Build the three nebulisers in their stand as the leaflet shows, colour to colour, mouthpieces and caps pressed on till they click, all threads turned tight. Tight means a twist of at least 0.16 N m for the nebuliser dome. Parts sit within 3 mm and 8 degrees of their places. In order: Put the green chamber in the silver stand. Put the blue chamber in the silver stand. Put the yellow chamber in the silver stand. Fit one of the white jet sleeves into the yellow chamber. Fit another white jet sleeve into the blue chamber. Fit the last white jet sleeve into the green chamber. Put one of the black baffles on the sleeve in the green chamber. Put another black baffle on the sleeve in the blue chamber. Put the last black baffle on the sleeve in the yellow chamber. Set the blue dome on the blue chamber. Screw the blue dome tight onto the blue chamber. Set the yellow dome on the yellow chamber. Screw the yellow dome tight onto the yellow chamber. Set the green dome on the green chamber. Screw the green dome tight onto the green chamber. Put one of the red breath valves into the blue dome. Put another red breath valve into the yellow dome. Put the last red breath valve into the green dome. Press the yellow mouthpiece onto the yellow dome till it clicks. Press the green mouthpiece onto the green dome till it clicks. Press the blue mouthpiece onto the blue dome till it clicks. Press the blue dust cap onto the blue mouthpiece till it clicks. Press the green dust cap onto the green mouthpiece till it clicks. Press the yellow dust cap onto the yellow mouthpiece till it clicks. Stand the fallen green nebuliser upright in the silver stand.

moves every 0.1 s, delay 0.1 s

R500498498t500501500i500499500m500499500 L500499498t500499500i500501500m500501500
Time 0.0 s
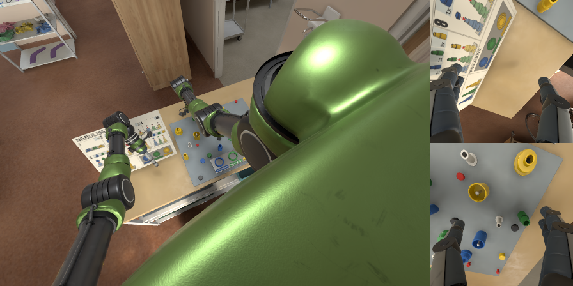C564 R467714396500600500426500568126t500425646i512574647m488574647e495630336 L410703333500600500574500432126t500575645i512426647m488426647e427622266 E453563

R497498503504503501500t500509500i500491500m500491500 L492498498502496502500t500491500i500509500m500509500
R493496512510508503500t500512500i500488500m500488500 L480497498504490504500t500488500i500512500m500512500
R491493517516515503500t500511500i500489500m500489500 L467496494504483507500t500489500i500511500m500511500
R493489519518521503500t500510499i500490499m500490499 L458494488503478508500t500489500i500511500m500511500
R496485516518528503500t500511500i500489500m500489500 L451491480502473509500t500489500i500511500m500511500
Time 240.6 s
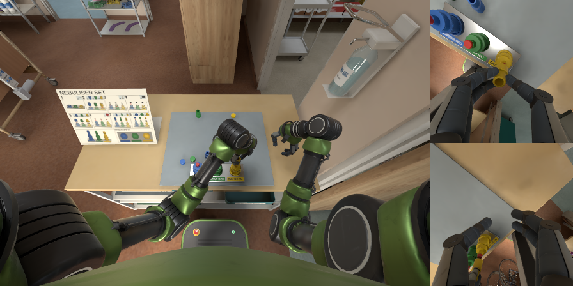C561 R569666337500600500570501428033t500475646i512525647m488525647e557656255 L523667324493600495589508546010t500514644i512487646m488486646e460653263 E500560

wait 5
L498500499m500516493
hold
hold
L499499499
hold
hold
L500500499501500500500
L500503500
L500505500502500500500
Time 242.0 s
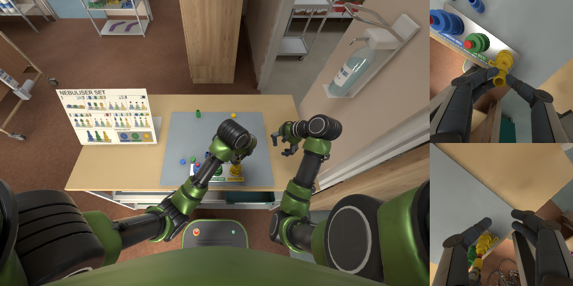C561 R569666337500600500570501428033t500475646i512525647m488525647e557656255 L523667324493600496589508546010t500514644i512487646m488486646e460653263 E500560

L500506500
L500507500
L499507499
L499507499
L499507499
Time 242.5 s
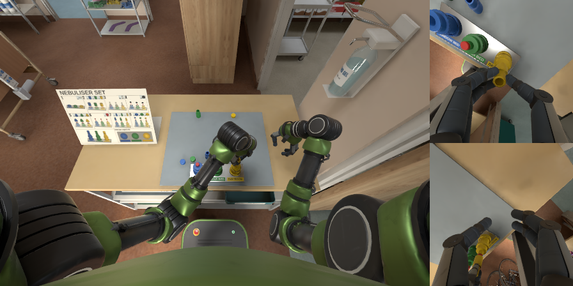C561 R569666337500600500570501428033t500475646i512525647m488525647e557656255 L523670324493600497589508546010t500514644i512487646m488486646e459653262 E500560

L499507499
L499506499
L499504499
hold
hold
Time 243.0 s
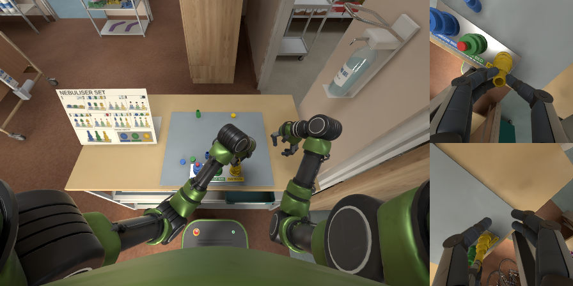C561 R569666337500600500570501428033t500475646i512525647m488525647e557656255 L523672324493600497589508546010t500514644i512487646m488486646e458654261 E500560

hold
L499503499t500478489i500520491m500522490
L499505499t500476487i500521490m500523488
L499509499
L499512499
L499514499
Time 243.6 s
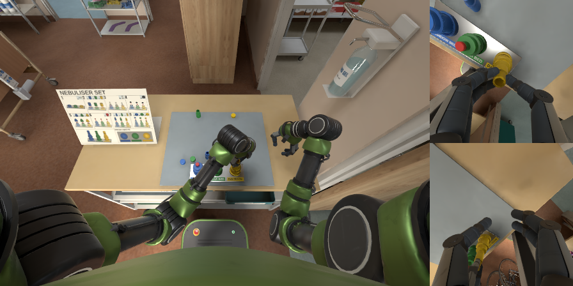C561 R569666337500600500570501428033t500475646i512525647m488525647e557656255 L523674324493600497589507546009t500513644i512488646m488487646e458654261 E500560

L499513499
L499514499
L499513499
Lt500474486m500521491
hold
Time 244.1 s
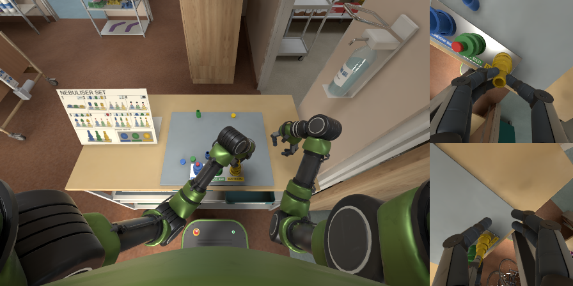C561 R569666337500600500570501428033t500475646i512525647m488525647e557656256 L523676325493600498589507546009t500513644i512488645m488487645e458654261 E500560

hold
L499506499
L498501499t500481491i500516494m500516494
L498500499t500493497i500506498m500506498
Lt500501500i500499500m500499500
Lt500502500i500498500m500498500
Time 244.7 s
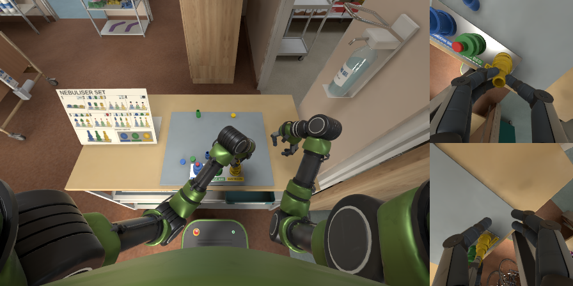C561 R569666337500600500570501428033t500475646i512525647m488525647e557656256 L523676325493600497589508546009t500513644i512488645m488486645e458654260 E500560

Lt500503500i500497500m500497500
hold
hold
L500500499
L500499499t500503500i500494501m500498500
L500490499t500505501i500494501m500496501
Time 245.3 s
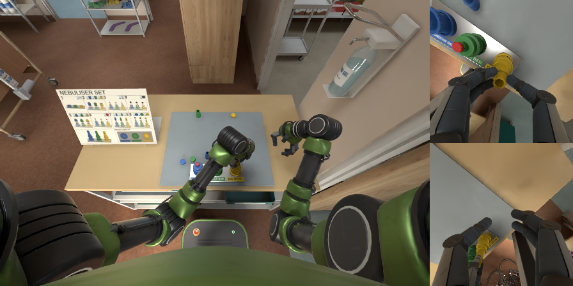C561 R569666337500600500570501428033t500475646i512525647m488525647e557656255 L523676324493600497589508546016t500517644i512485645m488483646e457654260 E500560

L497483502t500505502i500494501
L486484515501499499500m500497501
L473492530t500506501i500495501m500495501
L462500544500498499500t500506500i500494500m500494500
L456506551500497499500
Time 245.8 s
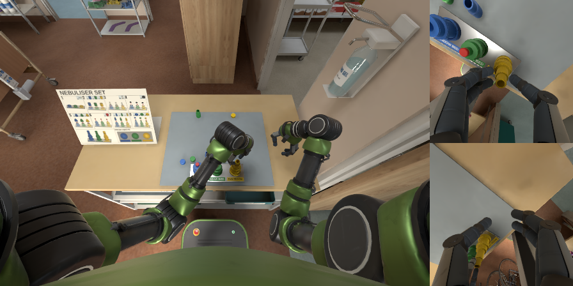C561 R569666337499600500570501428033t500475646i512525647m488525647e557656255 L520672328494600498588507546028t500523646i512478646m488479647e458653262 E500560

L454509555500496499500
L455510556501496499500
L457510557501496499500m500499500
L458510559501496499500
L460510560501496499500
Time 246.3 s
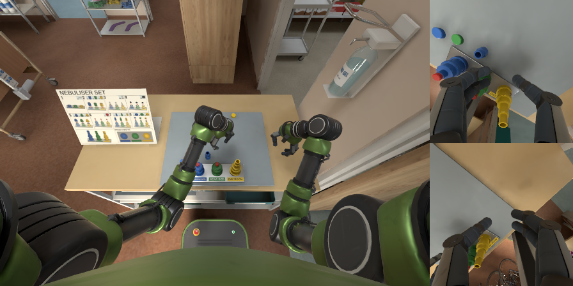C561 R569666337500600500570501428033t500475646i512525647m488525647e557656255 L503675350495600497586505550038t500528645i512473646m488473646e455652270 E500560

L462510561501496499500
L464510562501495499500
L466510563501495499500
L468510564502495499500
L470510565502496499500
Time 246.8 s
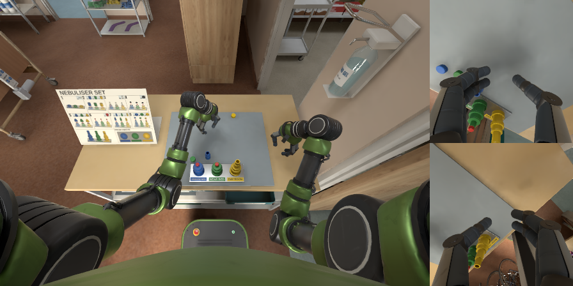C561 R569666337500600500570501428033t500475646i512525647m488525647e557656255 L488680374497600497583504556038t500528645i512473646m488473646e454646285 E500560

L472510566502496499500
L474509565501496499500
L476508560501496500500
L480508553501496500500
L485507540502497499500
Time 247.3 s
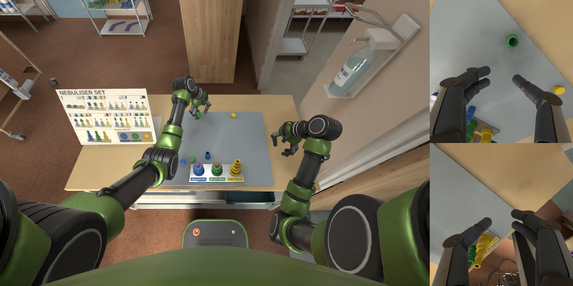C561 R569666337500600500570501428033t500475646i512525647m488525647e557656255 L477684400498600497580503560038t500528645i512473646m488473646e451632305 E500560

L490506527502497499500
L494504515
hold
hold
hold
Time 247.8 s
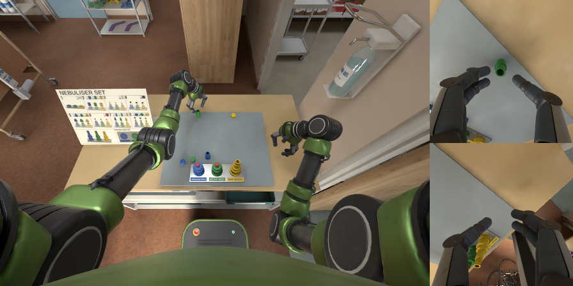C561 R569666336500600500570501428033t500475646i512525647m488525647e557656254 L473686412499600499578502563038t500528645i512473646m488473646e450621316 E500560

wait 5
L500499498
hold
hold
L500507498t500497500i500503500m500503500
L500516497t500496499
L500521497t500497500
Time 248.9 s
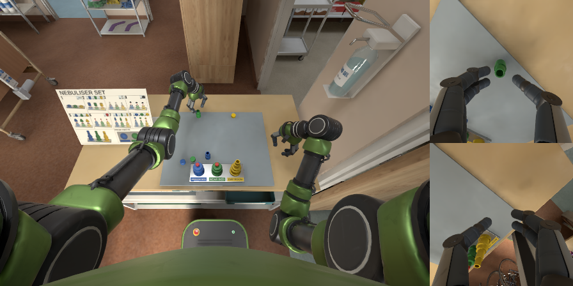C561 R569666336500600500570501428033t500475646i512525647m488525647e557656255 L473688412499600499577501563036t500527645i512474646m488474646e450621316 E500560

L500520498t500496500i500504500m500505500
L500513499i500504500
Lt500496500i500504500m500505500
Lt500496500i500504500m500505500
Lt500492500i500508500m500508500
